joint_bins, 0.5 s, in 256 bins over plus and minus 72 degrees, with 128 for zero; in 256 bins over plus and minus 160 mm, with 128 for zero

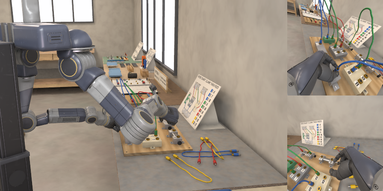R joints 65 50 -97 93 22 -34 94, 585 -176 1033, 37 63 -68, 86 -50 0, 14, tips 15 26 125, 15 67 125, 7 44 75, -9 40 66, -22 39 59. L joints 14 0 -36 84 -30 -29 103, 536 43 933, 51 -61 -60, -75 -66 4, 1, tips 12 -36 124, 17 -58 125, 7 -45 63, -11 -43 56, -22 -42 51. Torso joints 741. Base. Camera -515 -1147 1524, 68 69 -25, 71 -70 -1

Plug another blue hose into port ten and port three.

129 128 128 129 128 128 128 37 128 128 128 128 128 128 128 128 128 128 128 128 128 128 128 123 137 124 133 133 101 120 6 124 157 142 124 101 142 128 128 128 127 128 129 128 128 128 128 128 128 128
